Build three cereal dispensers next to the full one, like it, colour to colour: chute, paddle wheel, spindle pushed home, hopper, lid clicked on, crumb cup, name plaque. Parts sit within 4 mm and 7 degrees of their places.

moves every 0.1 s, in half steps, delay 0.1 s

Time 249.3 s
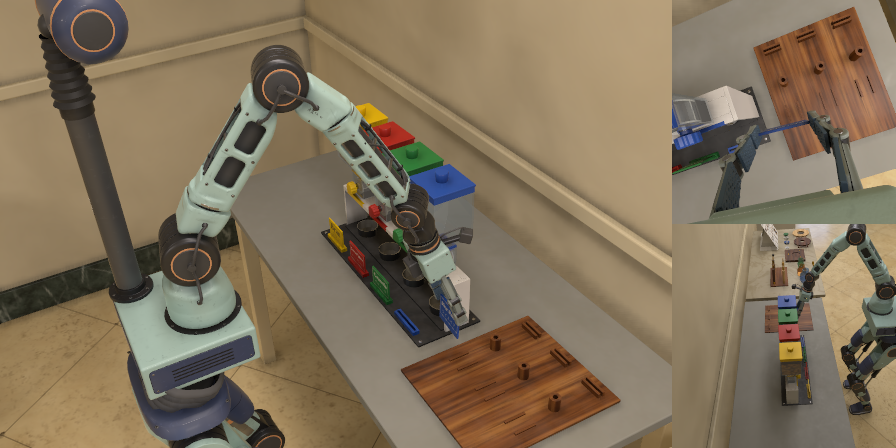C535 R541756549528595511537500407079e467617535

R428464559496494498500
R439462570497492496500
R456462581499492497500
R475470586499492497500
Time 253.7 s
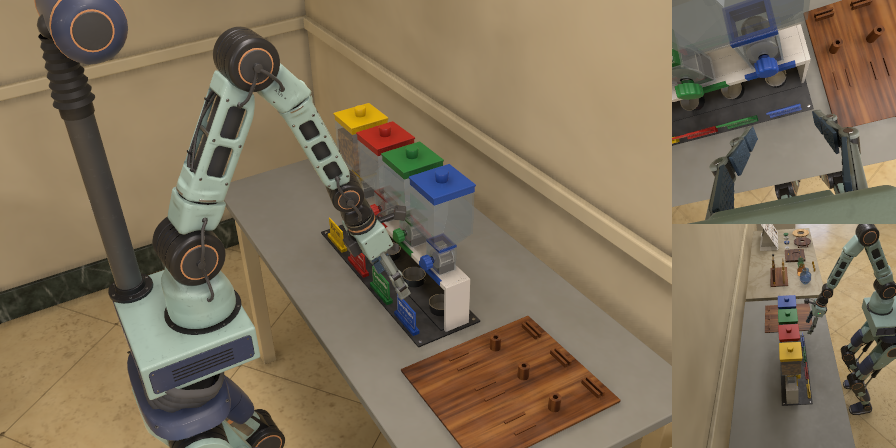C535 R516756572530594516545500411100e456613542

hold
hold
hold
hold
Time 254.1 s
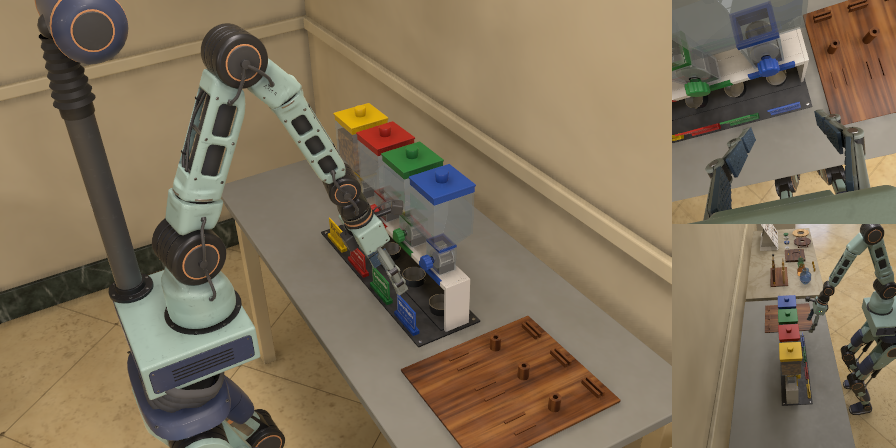C535 R515755572530594515545500411100e455613542

hold
hold
hold
hold
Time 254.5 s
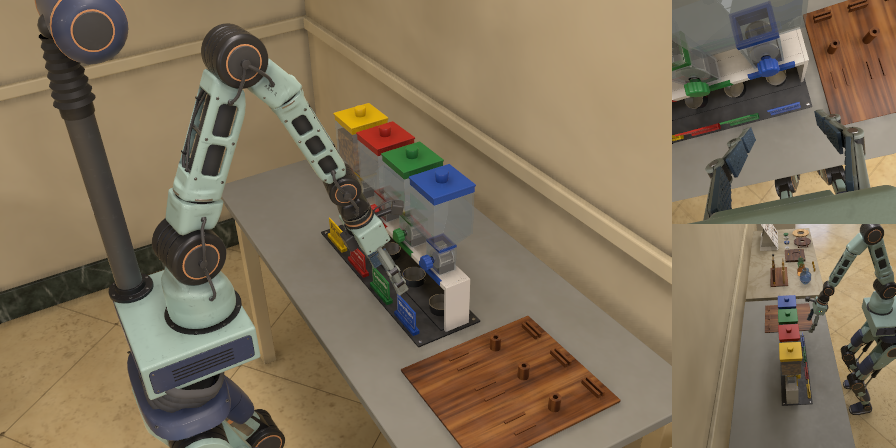C535 R515755572530594515545500411100e455613542

hold
hold
hold
hold
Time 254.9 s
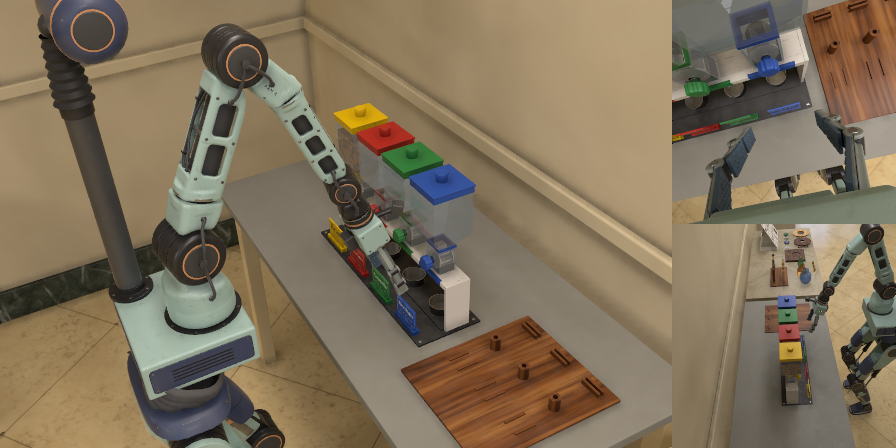C535 R515755572530594515545500411100e455613542

done
